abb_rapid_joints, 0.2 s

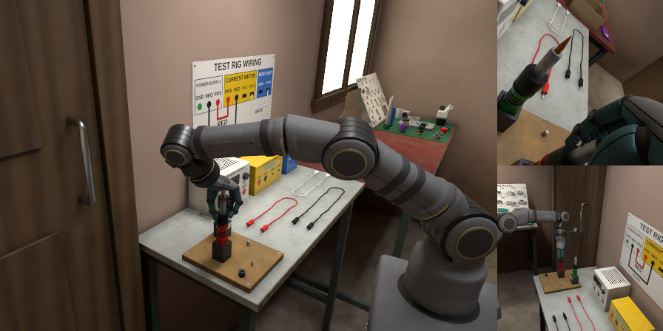R joints -24 51 -20 53 -12 103 132, 530 35 139, 0 0 -100, -55 -83 0, 21, tips 13 20 105, 20 55 105, 5 54 105. Torso joints 461. Base. Camera 206 676 559, 36 -85 -38, -91 -40 5
MoveAbsJ [-24.2,51.0,-19.5,53.4,-12.2,102.7,131.9], vmax, fine, tool0;
g_MoveTo 21.4;
Set_thumb [13.3,20.4,104.6];
Set_index [20.2,54.6,105.1];
Set_middle [5.3,54.1,105.0];
Set_torso [460.5];
Set_base [0.0,0.0,0.0];

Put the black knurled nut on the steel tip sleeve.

MoveAbsJ [-28.4,42.1,-18.8,68.3,-20.3,88.8,120.1], vmax, fine, tool0;
g_MoveTo 23.5;
Set_thumb [13.4,18.9,104.5];
Set_index [20.2,56.2,105.1];
Set_middle [5.3,54.9,104.8];
Set_base [0.1,0.1,0.0];
